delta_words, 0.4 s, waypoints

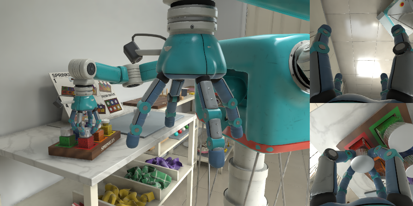R -238 247 791, 0 100 0, 12 0 99, 35, tips 0 -23 121, 25 0 122, 0 26 122, -23 0 121. L 44 97 297, 0 100 0, -27 0 96, 126, tips 0 73 123, 73 0 123, 0 -73 123, -73 0 123. Base. Camera 335, 0 18 98, 100 -1 0

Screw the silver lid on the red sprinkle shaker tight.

R up 2 ccw 10 tipleft 1 open 5t500497500i503500500m500503500r497500500 L right 0 B500500500
